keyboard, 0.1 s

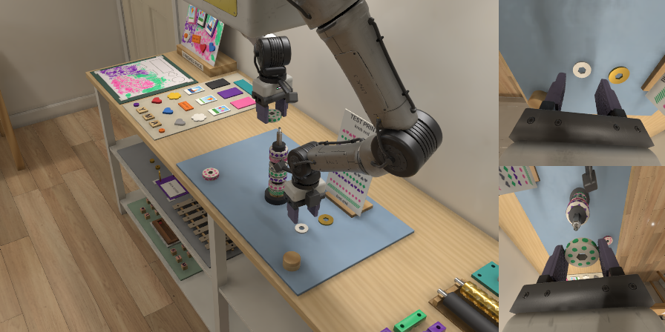R 59 658 1162, 0 100 0, -81 0 -59, 51. L 140 868 1002, 0 100 0, 89 0 45, 50. Camera 1737, 0 58 81, 100 0 0

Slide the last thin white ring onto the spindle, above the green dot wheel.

R> d7 f1 s6 x3 L> w1
